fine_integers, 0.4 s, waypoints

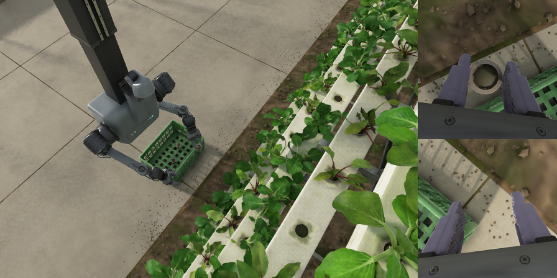R 267 -15 300, 33 42 -85, 79 -61 0, 57. L 242 263 348, 56 -22 -80, -52 -84 -13, 40. Base. Camera 948 -434 2096, -34 39 -86, 78 62 -3
26690,-1518,29994,-25214,-12322,-7256,5701,24153,26265,34821,28058,-8699,9735,4007,0,0,0

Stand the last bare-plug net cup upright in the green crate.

26760,-1664,30000,-25221,-12327,-7266,5701,12053,24225,28447,27545,-7242,8968,3709,7,-4,0
